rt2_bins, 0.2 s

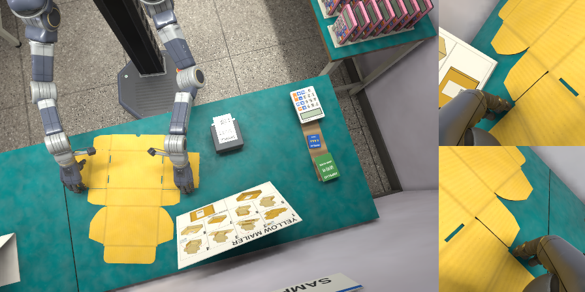R 639 -214 798, -11 -12 -99, 99 -10 -10, 96, tips 15 -12 123, 21 106 124, 3 112 124, -13 107 122, -28 104 102. L 697 212 798, -8 14 -99, -98 17 10, 96, tips 15 12 123, 21 -106 124, 4 -112 124, -13 -107 122, -28 -104 102. Base. Camera 811 350 1937, -19 2 -98, 12 99 0

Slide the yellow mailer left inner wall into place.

0 128 128 128 128 128 128 12 128 128 128 128 128 128 128 125 128 128 128 128 128 128 128 128 128 128 128 128 128 13 128 128 128 128 128 128 129 130 128 128 128 128 128 128 128 128 128 128
